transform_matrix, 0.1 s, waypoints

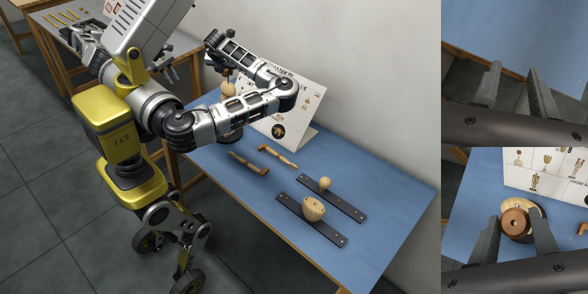R 428 31 335, 46 29 -84, 53 -85 0, 34. L 383 352 155, 16 -56 -82, -97 -26 -1, 31. Base. Camera -257 -738 979, 45 53 -72, 75 -66 -1
right matrix: 0.711 0.532 0.460 0.428 0.444 -0.847 0.292 0.031 0.545 -0.004 -0.838 0.335; gripper: 0.034
left matrix: 0.207 -0.966 0.157 0.383 -0.789 -0.260 -0.556 0.352 0.578 -0.009 -0.816 0.155; gripper: 0.031
base: 0.000 0.000 0.000

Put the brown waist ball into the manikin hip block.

right matrix: 0.711 0.531 0.461 0.435 0.444 -0.847 0.292 0.034 0.545 -0.003 -0.838 0.334; gripper: 0.025
left matrix: 0.200 -0.968 0.150 0.383 -0.793 -0.250 -0.556 0.351 0.576 -0.007 -0.818 0.155; gripper: 0.032
